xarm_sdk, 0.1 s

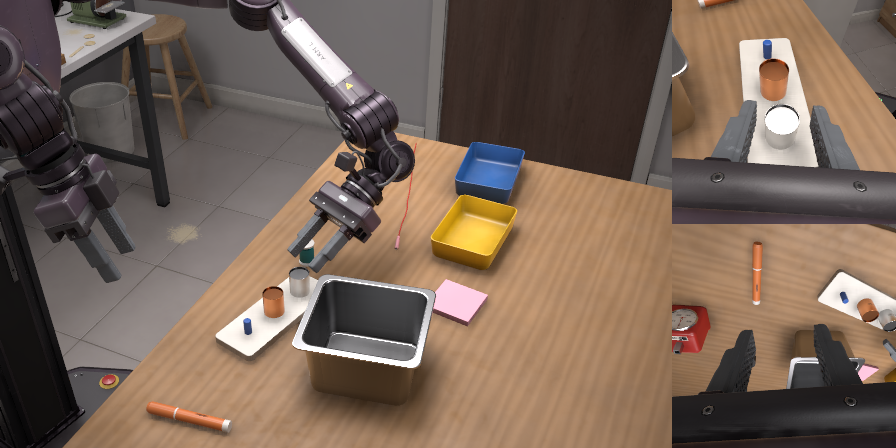R 494 -109 242, 29 17 -94, -50 87 0, 48. L 558 193 78, -21 -83 -51, -97 26 -1, 44. Camera 1172 -578 842, -47 66 -58, 82 58 -1
right.set_servo_cartesian([494.5, -108.7, 241.9, 179.9, 19.9, -150.1])
right.set_gripper_position(371)
left.set_servo_cartesian([558.2, 193.3, 77.6, -178.9, -59.0, -105.7])
left.set_gripper_position(341)

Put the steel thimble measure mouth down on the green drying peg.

right.set_servo_cartesian([494.2, -108.7, 242.0, 179.9, 19.9, -150.1])
left.set_servo_cartesian([560.5, 204.8, 112.6, -179.0, -59.1, -105.7])
